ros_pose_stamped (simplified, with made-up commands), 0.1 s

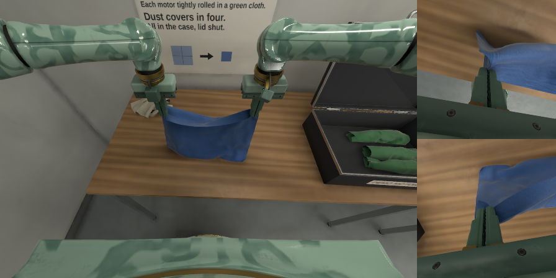R 486 -148 263, 1 1 -100, 0 100 1, 2. L 490 148 261, -1 0 -100, 1 -100 0, 2. Base. Head 0 54. Camera 118 0 627, 58 0 -81, 0 -100 0
right_pose: {position: {x: 0.4856, y: -0.1476, z: 0.2632}, orientation: {x: -0.001, y: 1.000, z: 0.003, w: 0.003}}
right_gripper: {position: 0.0018}
left_pose: {position: {x: 0.4901, y: 0.1483, z: 0.2606}, orientation: {x: -1.000, y: -0.004, z: 0.004, w: 0.000}}
left_gripper: {position: 0.0020}
base: {forward: 0.0000, left: 0.0000, turn_left: 0.000}
head: {pan: 0.002, tilt: 0.949}

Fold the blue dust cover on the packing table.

right_pose: {position: {x: 0.4832, y: -0.1486, z: 0.2847}, orientation: {x: -0.001, y: 1.000, z: 0.002, w: 0.001}}
right_gripper: {position: 0.0030}
left_pose: {position: {x: 0.4887, y: 0.1482, z: 0.2820}, orientation: {x: -1.000, y: -0.004, z: 0.005, w: 0.002}}
left_gripper: {position: 0.0030}
